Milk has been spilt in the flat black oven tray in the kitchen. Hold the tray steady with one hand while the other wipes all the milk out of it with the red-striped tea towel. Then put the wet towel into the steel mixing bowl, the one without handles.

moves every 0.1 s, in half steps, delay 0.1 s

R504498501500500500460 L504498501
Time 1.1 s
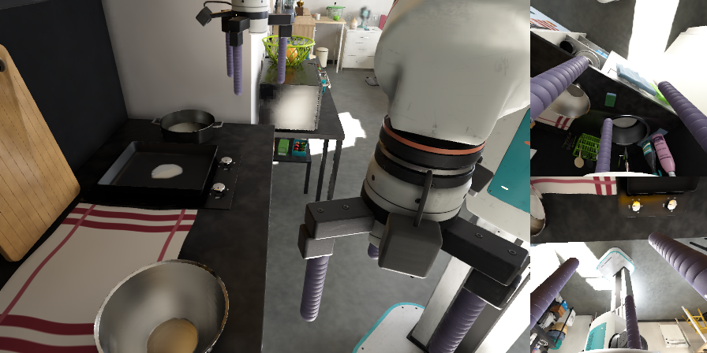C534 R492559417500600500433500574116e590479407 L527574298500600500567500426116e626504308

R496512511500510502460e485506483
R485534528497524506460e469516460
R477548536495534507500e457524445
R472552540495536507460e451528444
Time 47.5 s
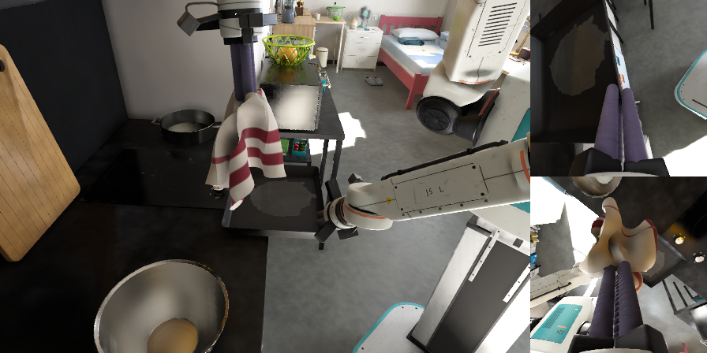C534 R493555384509599486402511517009e586486386 L539643406483573566596528494008e605532312

hold
hold
hold
hold
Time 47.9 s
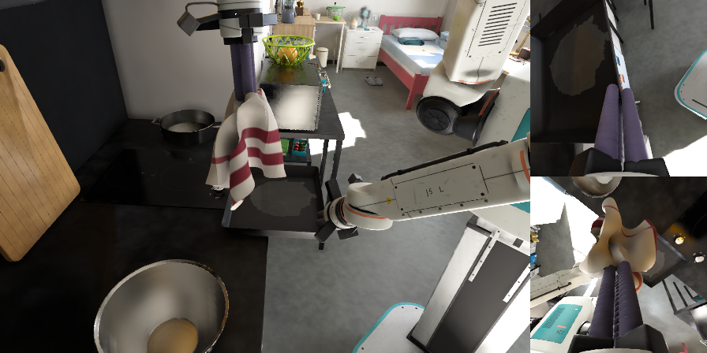C534 R493555384509599486402511517009e586486386 L539643406483573566596528494008e605532312

hold
hold
hold
hold
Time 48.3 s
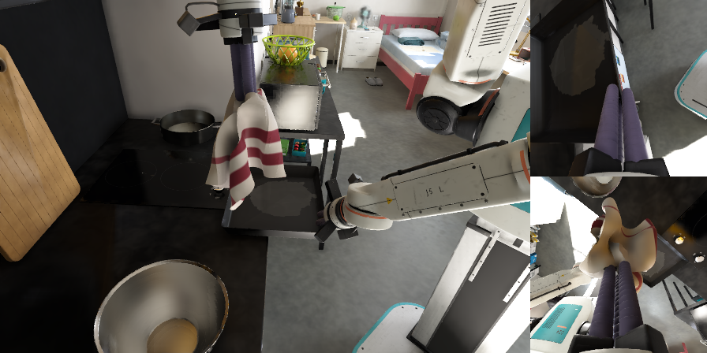C534 R493555384509599486402511517009e586486386 L539643406483573566596528494008e605532312

hold
hold
hold
hold
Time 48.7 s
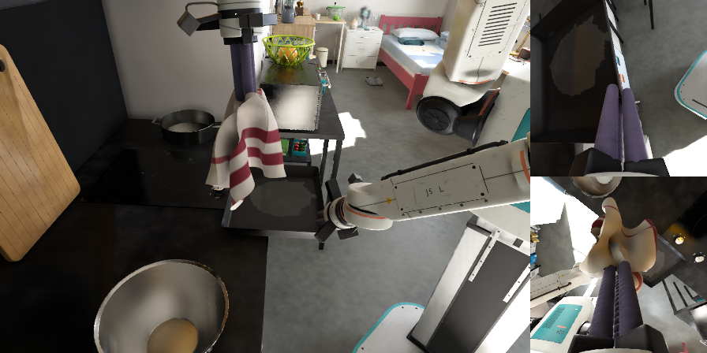C534 R493555384509599486402511517009e586486386 L539643406483573566596528494008e605532312

R483492460501490506500
R462488420504478513500e474522473
R455488402503474515500e468528464
R455488402501474514500e467528469
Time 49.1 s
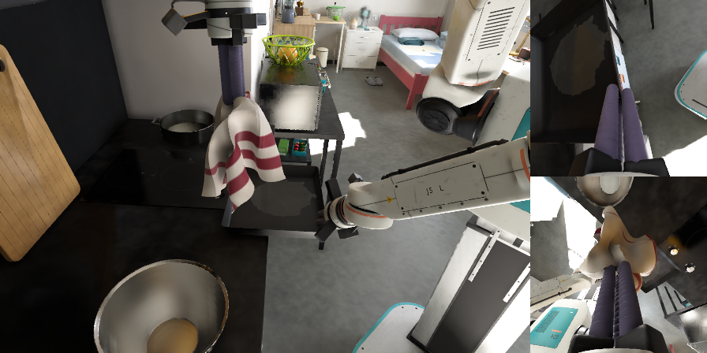C534 R487554373505599488400506507009e584488383 L539643406482573566596528494008e605532312

R454488406501476516500e464526475
R456486408501476516500e460530474
R456484407501474516500e454534475
R456486407501474516500e449536476
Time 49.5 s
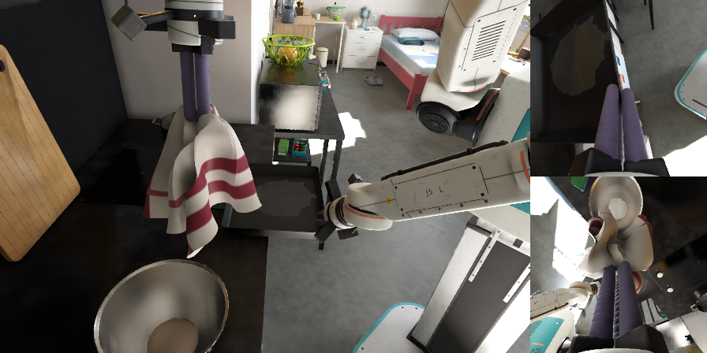C534 R476551352496600491401495488009e577494377 L539643406482573566596528494008e605532312

R454490406501474516500e445542478
R456498410501476514500e441548477
R465530426500480512500
R477562449498488510500
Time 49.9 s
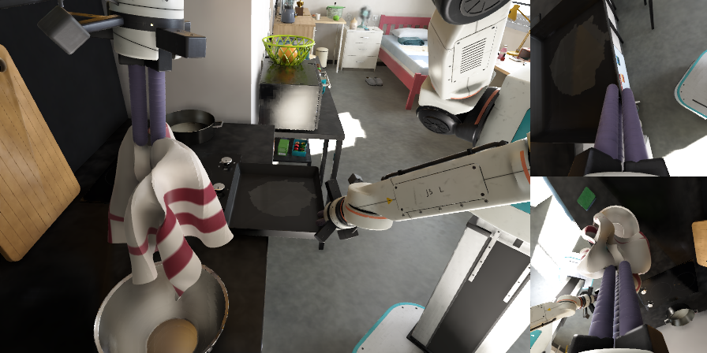C534 R465551332488599492406486469009e566503372 L539643406483573566596528494008e605532312

R491586474499494506500
R499596494e502528468
R502600500e504530468
R502602500e497530471
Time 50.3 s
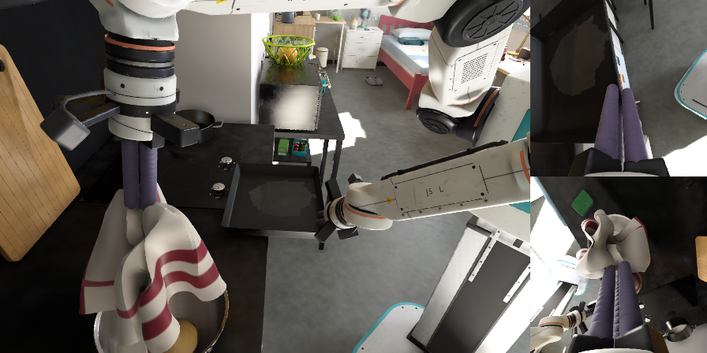C534 R462571326485598491408483465009e566509366 L539643406482573566596528494008e605532313

R502604500e489522484
R504604501e480516496
R504600501e476520498
R504598501e476530489
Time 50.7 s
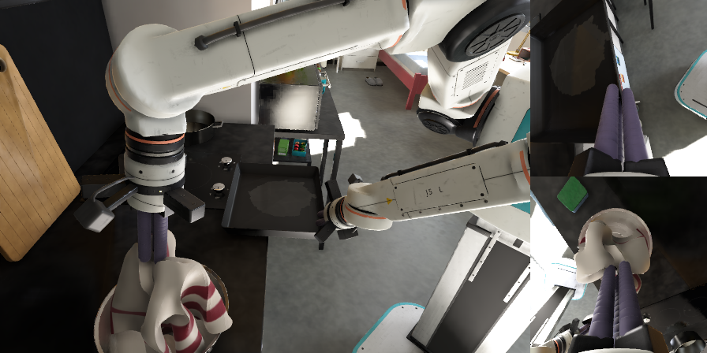C534 R462595326486599491408483465009e565513362 L538643406483573566596528494008e605532313

R502600500e477540482
R502600498e477546480
R502594498e477546482
R504584499e476542485
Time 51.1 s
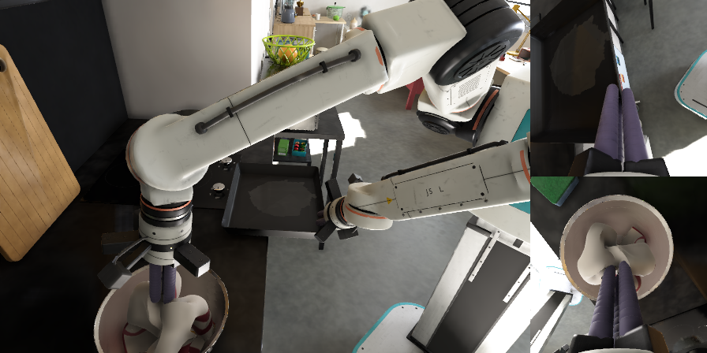C534 R462621326486599491408483465009e560522358 L539643406483573566596528494008e605532313

R504570501e478538488
R504556503e481534490
R504530501e487524494
R504508501
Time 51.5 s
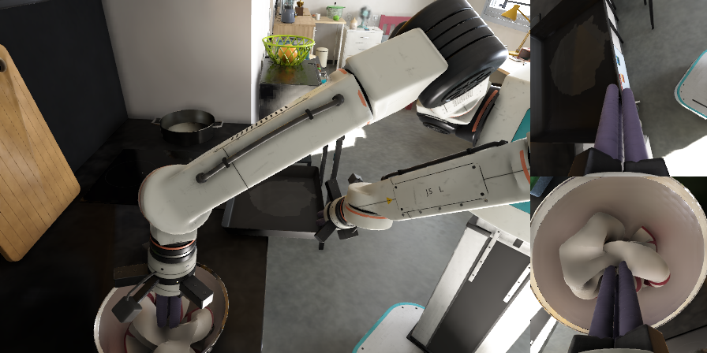C534 R462633326485598491408483465009e558527356 L539643406482573566596528494008e605532313

hold
R504496501
hold
hold
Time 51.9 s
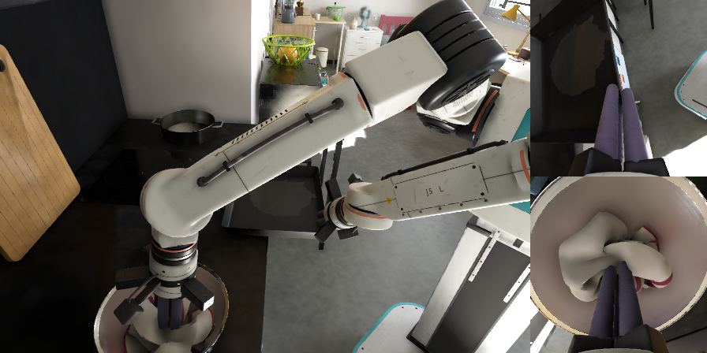C534 R462633326485598490408483465009e558527356 L539643406482573566596528494008e605532313

R502496500
hold
hold
hold
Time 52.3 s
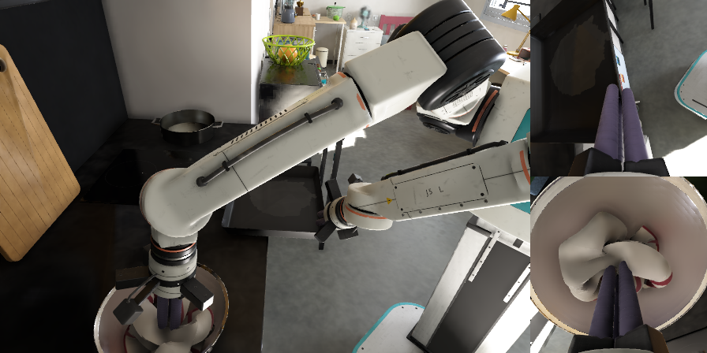C534 R462633326485598490408483465009e558527356 L539643406483573566596528494008e605532313

R502498500500500500540
R502498500500500500540
R504498501500500500540
R504496501500500500540
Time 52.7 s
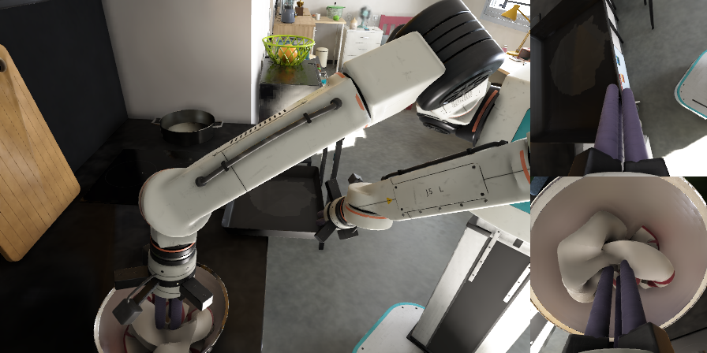C534 R462633326485598490408483465025e558527356 L539643406483573566596528494008e605532313

R504496501500500500521
hold
hold
hold
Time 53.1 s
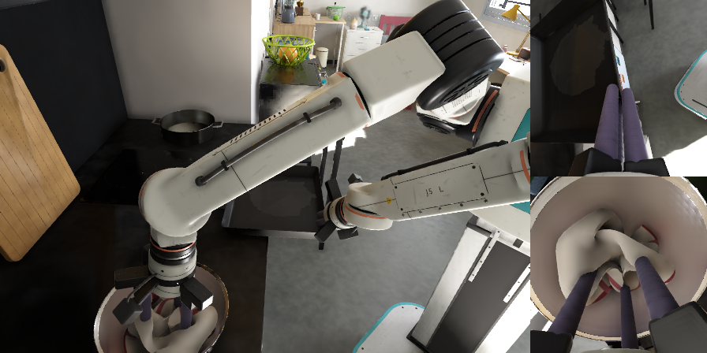C534 R462633327486599490408483465060e558527356 L539643406483573566596528494008e605532313

R506472501
R508428503
R513394508
R517388515
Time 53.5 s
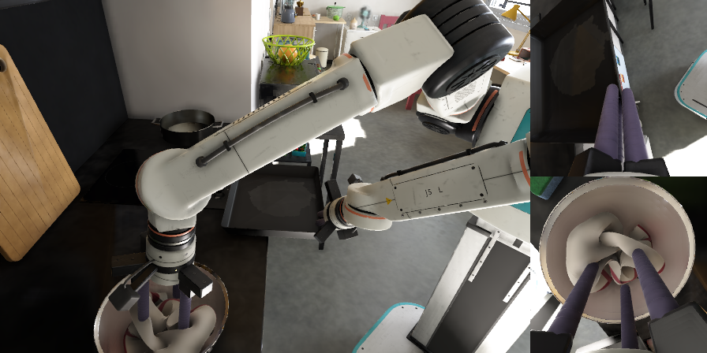C534 R463620327485598490408483465060e561520359 L538643406483573566596528494008e605532313

R522406535498506498500e516446533
R529436564497514495500
R535466588495520493500
R539490599495520493500
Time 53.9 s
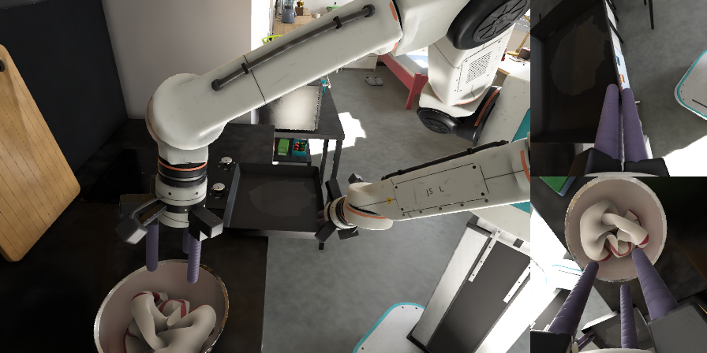C534 R468606340487599489405484475060e567506367 L539643406483573566596528494008e605532313

R538502603496520491500e510468532
R538504603494522491500e506474532
R538504601493522493500
R538504601495522493500
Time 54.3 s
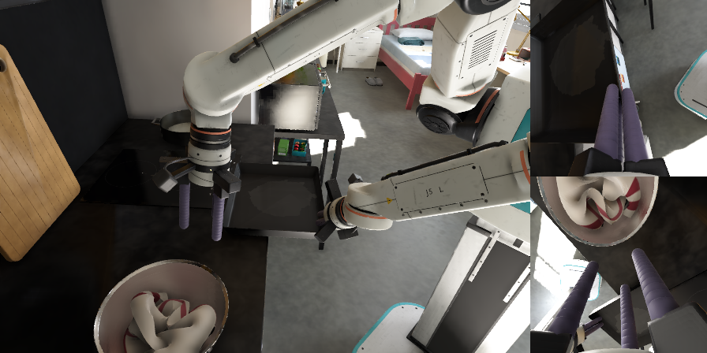C534 R475606360490599486401489489060e570500373 L539643406483573566596528494008e605532313

R538504603496522491500e497476536
R538506603496522491500e495480536
R538506601495522493500e495486530
R538508601495520493500e493490527
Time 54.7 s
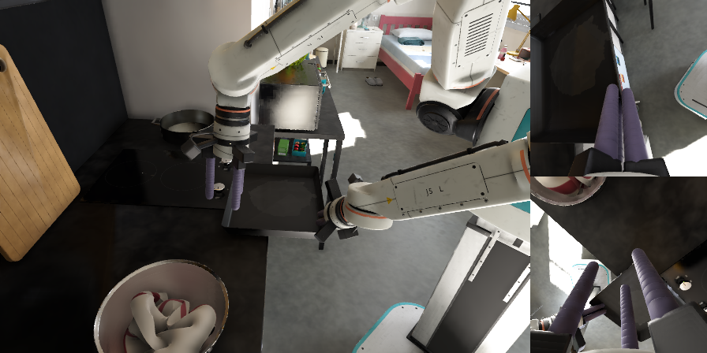C534 R484608386493598482401495509060e571492384 L539643406482573566596528494008e605532312

R538508601497520493500e488490534
R538510603497518493500e484488542
R536510602497516493500e479490545
R536510602497518493500e477494547
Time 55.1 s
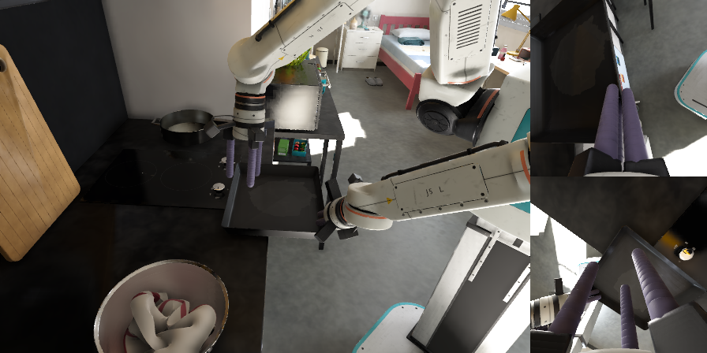C534 R492611408495598480403500522060e569489394 L539643406483573566596528494008e605532312

R536512600497518493500e477496549
R538512601497516495500e474498550
R536512600497516495500e472500550
R536514602497518493500e470504553
